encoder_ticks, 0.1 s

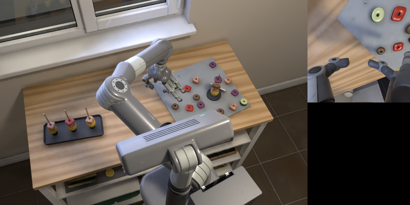R joints -28 65 -71 100 39 89 51, 574 -155 948, -8 8 -99, -76 -65 0, 49, tips 0 -37 158, 30 124 157, 0 35 160, -30 124 157. Torso joints 815. Base. Camera -228 314 2266, 48 -26 -84, -48 -88 0
1727,2788,1243,3181,2490,3063,2629,49,0,-37,158,30,124,157,0,35,160,-30,124,157,815,0,0,2048

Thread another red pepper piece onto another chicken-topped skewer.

1736,2837,1191,3253,2579,3066,2783,49,0,-37,158,30,124,158,0,35,160,-30,124,157,815,0,0,2048
